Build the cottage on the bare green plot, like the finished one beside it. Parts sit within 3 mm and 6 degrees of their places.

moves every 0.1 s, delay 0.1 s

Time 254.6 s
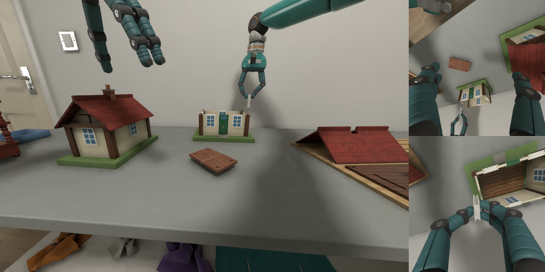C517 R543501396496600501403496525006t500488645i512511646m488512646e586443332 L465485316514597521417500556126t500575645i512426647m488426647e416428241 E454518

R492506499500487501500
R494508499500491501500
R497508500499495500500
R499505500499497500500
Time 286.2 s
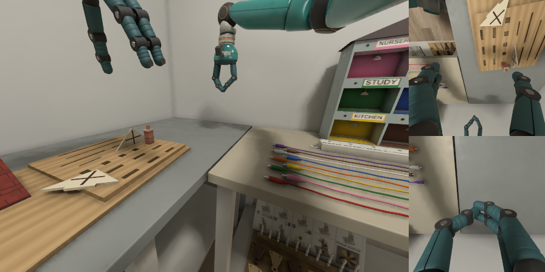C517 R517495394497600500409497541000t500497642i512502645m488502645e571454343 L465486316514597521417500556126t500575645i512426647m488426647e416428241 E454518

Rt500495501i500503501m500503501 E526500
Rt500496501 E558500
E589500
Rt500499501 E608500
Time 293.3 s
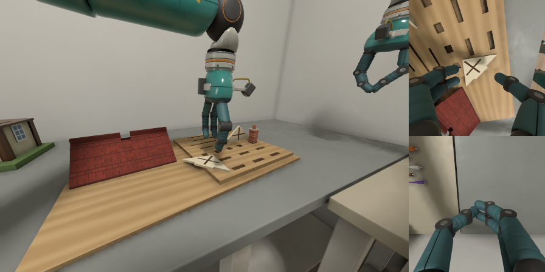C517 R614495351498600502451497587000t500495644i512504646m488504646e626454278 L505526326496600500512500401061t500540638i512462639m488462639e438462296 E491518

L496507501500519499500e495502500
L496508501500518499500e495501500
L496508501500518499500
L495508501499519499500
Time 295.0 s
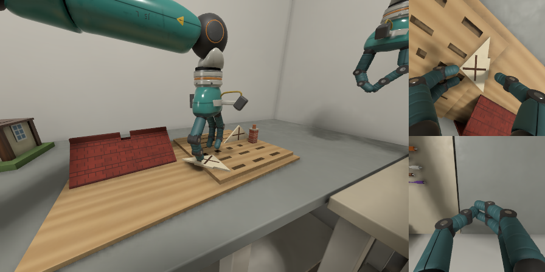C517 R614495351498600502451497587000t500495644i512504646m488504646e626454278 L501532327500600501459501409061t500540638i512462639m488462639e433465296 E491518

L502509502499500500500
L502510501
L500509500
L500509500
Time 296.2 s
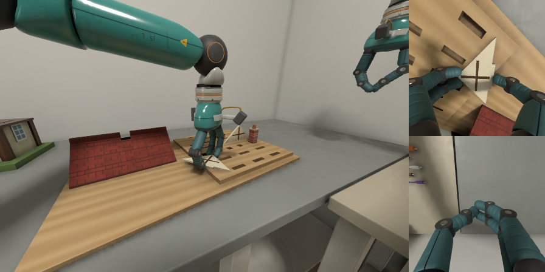C517 R614495351498600502451497587000t500495644i512504646m488504646e626454278 L502540328500600500459500409048t500535631i512469631m488469631e435469296 E491518

Lt500498500i500505500m500502500
Lt500500503i500501500
Lt500498503i500502499m500502499
Lt500497502m500503499
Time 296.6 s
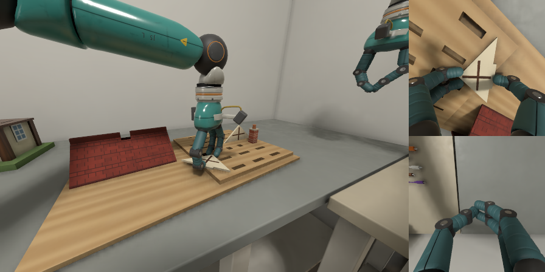C517 R614495351498600502451497587000t500495644i512504646m488504646e626454278 L502540328500600500459500409047t500535632i512471631m488470631e435469296 E491518

Lt500497500
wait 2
L500499500
L500496500
L500494500t500496498i500503500m500504499
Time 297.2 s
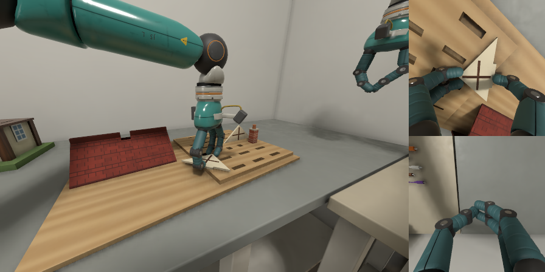C517 R614495351498600502451497587000t500495644i512504646m488504646e626454278 L502539328500600500459500409047t500535633i512471631m488470631e435468296 E491518

L500493500
L500493500
L500493500
L500493500
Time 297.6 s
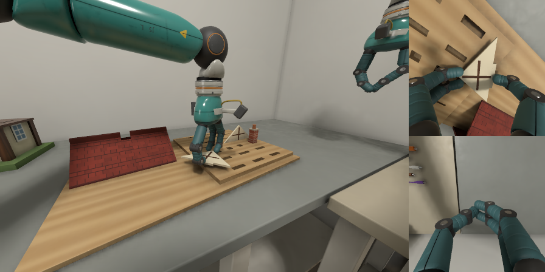C517 R614495351498600502451497587000t500495644i512504646m488504646e626454278 L502536328500600500459500409047t500535632i512471631m488470631e434467296 E491518

L500494500
L500496500
hold
hold
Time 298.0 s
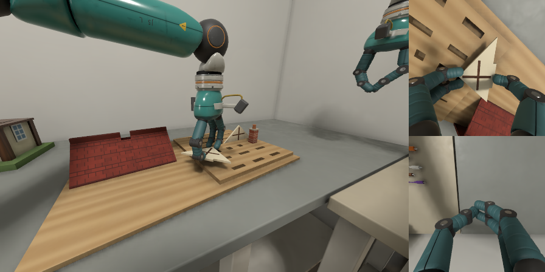C517 R614495351498600502451497587000t500495644i512504646m488504646e626454278 L502534328500600500459500409047t500535632i512471631m488470631e434466296 E491518

hold
hold
Lt500495497m500503499
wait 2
R497500498501497501500t500499500i500500499 L505498500501502497500
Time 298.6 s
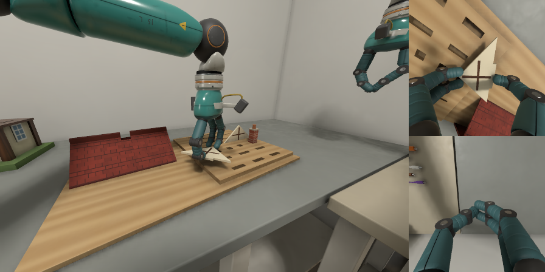C517 R614495351498600502451497587000t500495644i512504646m488504646e626454278 L502534328500600500459500409047t500535631i512471631m488470631e434466296 E491518

R492500496503494502500t500495501i500505500m500505500 L512495499503504494500
R487501493506490503500t500489501i500510500m500510500 L520492499505505491500
R483501490507487504500t500488501i500511501m500512501 L526490499506506489500
R481501489507486505500 L530488500506507487500
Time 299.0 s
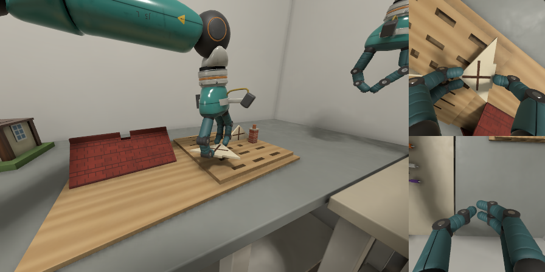C517 R608495348493599509440489579008t500487645i512511646m488512646e629451271 L510531328513599506453511413047t500535631i512471631m488470631e433466296 E491518

R481501489507485506500i500505501 L531488499506507485500
R481501489506485507500t500499500 L530489499505506485500
R481501489506485507500 L530489500504506485500
R481502490506485507500 L531489500504506485500
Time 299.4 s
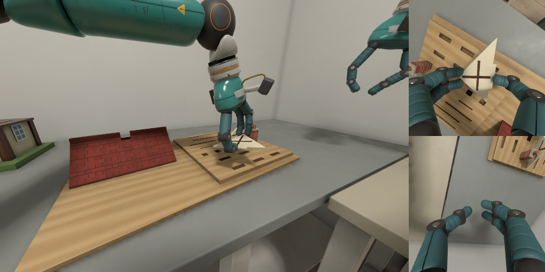C517 R599496343481597516426475562016t500483645i512516647m488516647e631444262 L524525328535593511449529419047t500535631i512471631m488470631e433469296 E491518

R481501490506485507500 L530489500504505485500
R481501490505485508500 L530489500503505485500
R481502489504485508500 L531488500503505485500
R481502490504484508500 L530489500502504486500
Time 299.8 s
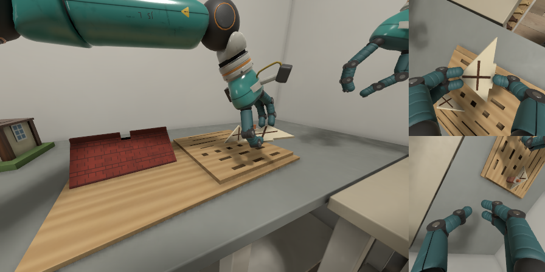C517 R591496338466592517417462542016t500483645i512516647m488516647e631439257 L539520328556582512451545425047t500535631i512471631m488470631e435474296 E491518

R481502490504484509500 L528490500501503487500
R481502490503485509500 L522493500501502489500
R481502490502485509500 L514495500501501492500
R481502490502485509500 L507497500
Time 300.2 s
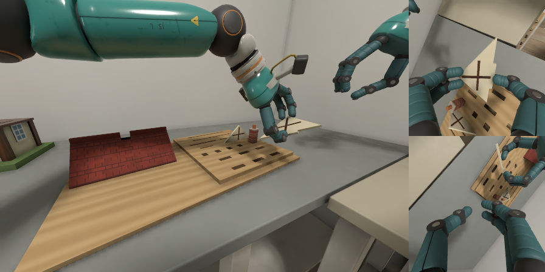C517 R582497334451586512416449520016t500483645i512516647m488516647e631438255 L549516328569572512456553427047t500535631i512471631m488470631e438478295 E491518

R481502490502485509500
R481502490501485509500
R480502491500485509500
R481502491500485509500
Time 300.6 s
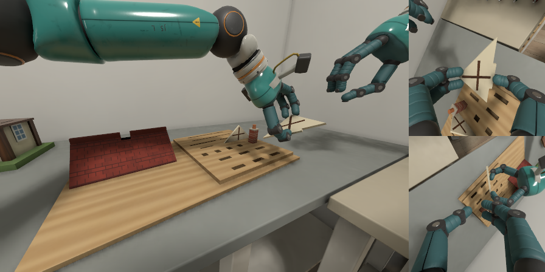C517 R573497329438578501422438500016t500483645i512516647m488516647e632441258 L549516328569571512457554428047t500535631i512471631m488470631e438479295 E491518

R482503491499486509500
R483507494499491506500
R483512496500496502500
R482516496500497501500
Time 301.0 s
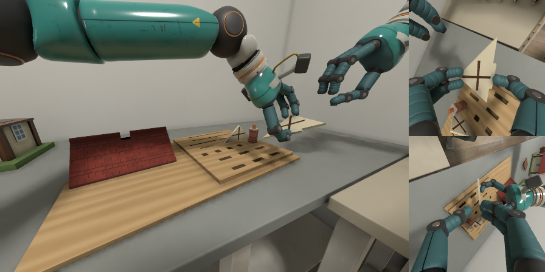C517 R565500326432572491428431489016t500483645i512516647m488516647e632446262 L549516328569571512457554427047t500535631i512471631m488470631e438479295 E491518

R482517496500497501500
R484514497500498501500
R488510498500499501500
R494506498
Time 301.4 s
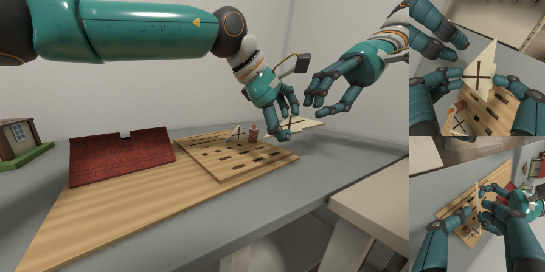C517 R558506324431571488430430487016t500483645i512516647m488516647e631450265 L549516328569571512457554427047t500535631i512471631m488470631e438479295 E491518

R498502499
hold
hold
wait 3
R497503499499500502500
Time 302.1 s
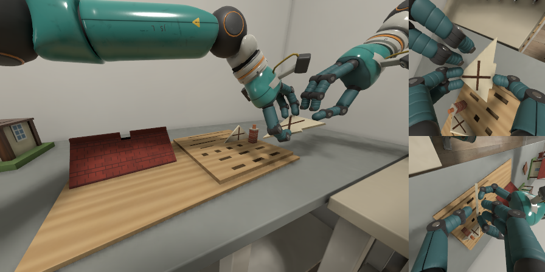C517 R558507324431571488430430487016t500483645i512516647m488516647e631450266 L549516328569571512457554427047t500535631i512471631m488470631e438479295 E491518

R494507498499501503500
R492509498
R491509498
R491509499
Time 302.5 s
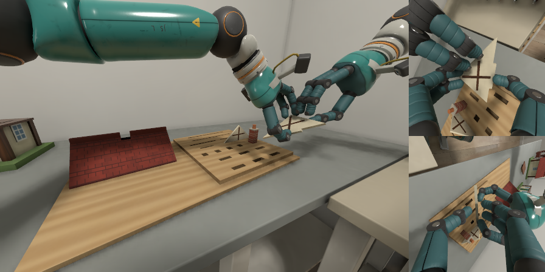C517 R554510323429569488432428488016t500483645i512516647m488516647e631452267 L549516328569571512457554427047t500535631i512471631m488470631e438479295 E491518

R492508499
R495504499
hold
hold
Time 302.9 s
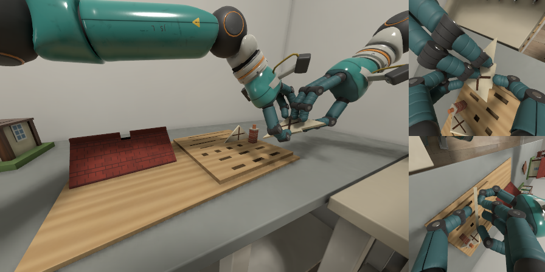C517 R552512323429569488432428488016t500483645i512516647m488516647e631453268 L549516328569571512457554428047t500535631i512471631m488470631e438479295 E491518

Rt500504500i500495500m500495500
Rm500494500
Rt500504501i500494500
Rt500504500i500494499m500494499
Rt500505500i500494500m500494500
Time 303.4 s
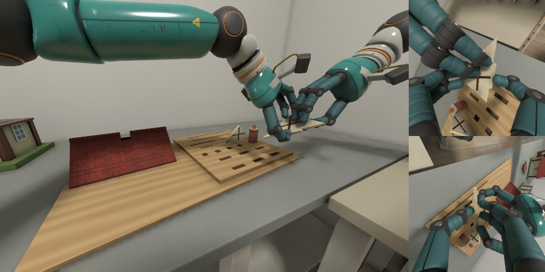C517 R552512323429569488432428488006t500487646i512510647m488510647e631453268 L549516328569571512457554428047t500535631i512471631m488470631e438479295 E491518

Rt500506500i500495500m500495500
Rt500501500i500499500m500499500
Rt500509495i500493496m500493496
Rt500518490i500486493m500486493
Rt500524486i500482490m500482490
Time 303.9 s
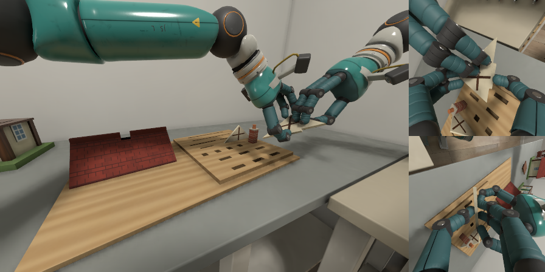C517 R552512323429569488432428488000t500490645i512507646m488507646e631453268 L549516328569571512457554428047t500535631i512470631m488470631e438479295 E491518

Rt500522487i500483491
Rt500523487i500482491m500482491 Lt500497499i500503499m500503500
Lt500499500i500501500m500501500
Lt500501501i500499500m500499500
Lt500502503i500498500m500497500
Lt500504505i500496501m500496502
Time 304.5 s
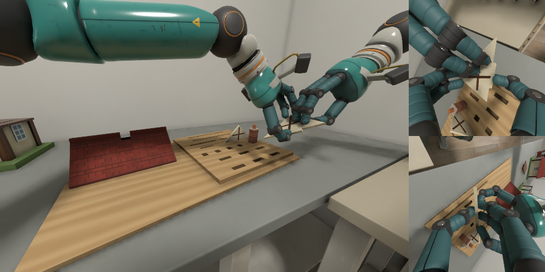C517 R552512323429569488432428488000t500491645i512507646m488507646e631453268 L549516328569571512457554427049t500536632i512470631m488469631e438479295 E491518

Lt500505506i500495503m500495504
Lt500501503i500494506m500495506
Lt500500501i500495506m500496505
hold
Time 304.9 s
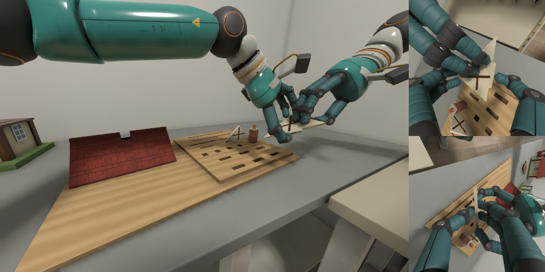C517 R552512323429569488432428488000t500491645i512507646m488507646e631453268 L549516328569571512457554427059t500539637i512463637m488463637e438479295 E491518

hold
hold
hold
L499499500
L494493499
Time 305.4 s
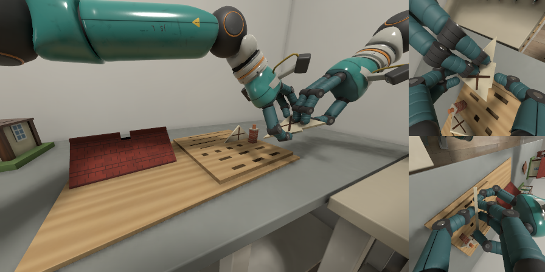C517 R552512323429569488432428488000t500491645i512507646m488507646e631453268 L549516328569571512457554427059t500539637i512462638m488462638e438479295 E491518

L487486497
L481480496
L478477497
L480479497
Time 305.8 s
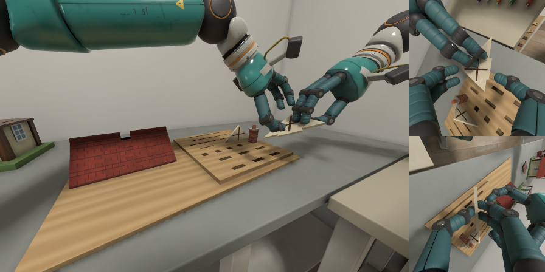C517 R552512323429569488432428488000t500491645i512507646m488507646e631453268 L541508327569571512457554427059t500539637i512462638m488462638e430475295 E491518

L484484497
L492491498
hold
hold
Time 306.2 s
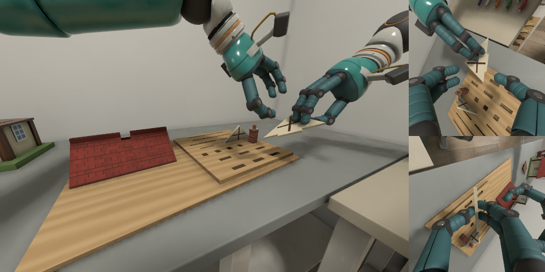C517 R552512323429569488432428488000t500491645i512507646m488507646e631453268 L537504326569571512457554427059t500539637i512462638m488462638e426472295 E491518

hold
R500491500
R500483500 L499500500
R500480500
R500482500499500500500
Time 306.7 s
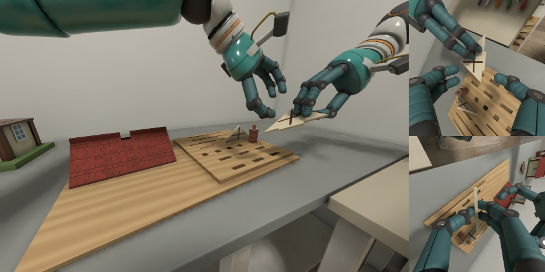C517 R552506323429569488432428488000t500491645i512507646m488507646e631451267 L537504326569571512457554427059t500539637i512462638m488462638e426472295 E491518

R500488500
hold
hold
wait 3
B501502504
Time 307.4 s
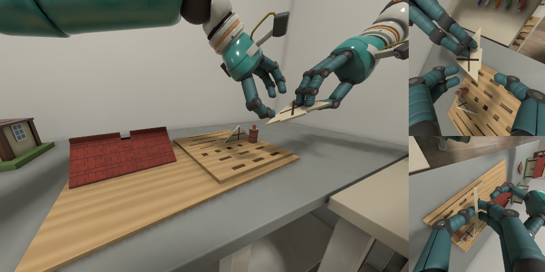C517 R552503323429569488432428489000t500491645i512507646m488507646e631450266 L537504326569571512457554427059t500539637i512462638m488462638e426472295 E491518

B502505511
R499500501 B502510519
B503514526
L499500500 B505517533
